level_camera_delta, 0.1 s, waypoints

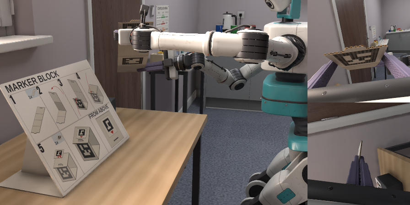R -61 276 1601, -95 18 26, 7 92 -38, 2. L -67 100 1315, -14 0 99, 99 -1 14, 119. Base. Camera 1244, 0 26 97, 100 0 0

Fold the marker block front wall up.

R500477508527500503499 L501517501496501499491
